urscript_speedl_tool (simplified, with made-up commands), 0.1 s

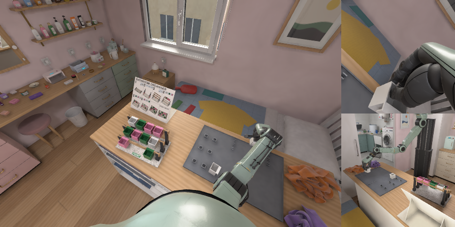R 570 761 496, 23 97 6, 40 -16 90, 0, tips 19 46 148, 31 63 150, 8 64 150, -13 52 67. Base. Camera 933, 0 73 69, 100 0 0

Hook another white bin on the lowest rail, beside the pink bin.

speedl(in_tool([0.146, -0.046, -0.070, -0.20, 0.05, -0.69]), a=5)
rq_move(255)
set_thumb([0.000, 0.000, 0.000])
set_index([0.000, 0.000, 0.000])
set_middle([0.000, 0.000, 0.000])
set_ring([0.000, 0.000, 0.000])
set_base([0.000, 0.000, 0.00])
